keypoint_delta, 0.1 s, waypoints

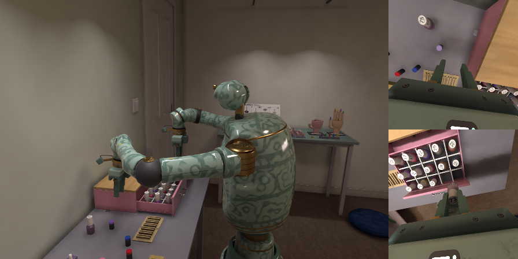R -72 451 1270, 0 100 0, 17 0 99, 20. L -311 518 1008, -11 99 2, 17 0 99, 37. Base. Camera 661, 0 23 97, 100 -1 0

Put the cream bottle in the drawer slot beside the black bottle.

R491527477499499520492499481 L456501467507502497507501497 B500500500
